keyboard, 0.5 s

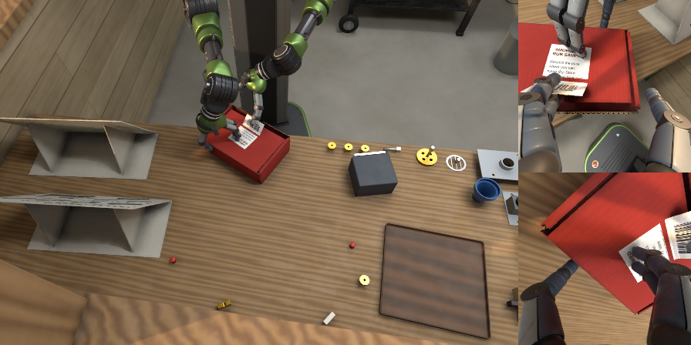R -164 972 695, 16 99 6, 91 -17 38, 77, tips 0 -47 146, 12 47 147, -12 47 147. L -109 958 807, -48 68 -55, -76 0 65, 118, tips 0 69 146, 12 -68 147, -12 -65 148. Base. Camera 1057, -4 86 51, 100 4 0

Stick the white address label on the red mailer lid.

R> r2 x8 index 0 0 -1 middle 0 0 -1 L> d19 r1 w21 k11 q1 j9 x1 middle 0 -1 -1
